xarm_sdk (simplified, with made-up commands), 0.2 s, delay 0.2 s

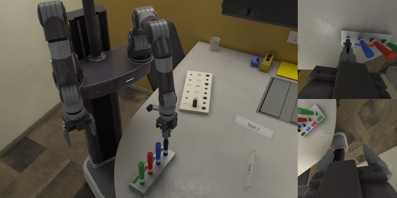R 342 -264 318, 0 0 -100, 0 -100 0, 94. L 416 103 172, 0 0 -100, 28 -96 0, 8. Base. Camera 1148 -443 1184, -64 40 -65, 54 84 -1
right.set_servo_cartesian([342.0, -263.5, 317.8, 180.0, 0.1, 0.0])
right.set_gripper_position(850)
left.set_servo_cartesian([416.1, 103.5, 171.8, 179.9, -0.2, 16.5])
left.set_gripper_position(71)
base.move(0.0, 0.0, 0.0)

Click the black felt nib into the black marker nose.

right.set_servo_cartesian([342.0, -263.5, 317.8, 179.9, 0.1, 0.0])
left.set_servo_cartesian([415.7, 103.5, 165.4, 179.9, -0.2, 16.5])
left.set_gripper_position(3)
base.move(0.0, 0.1, 0.0)
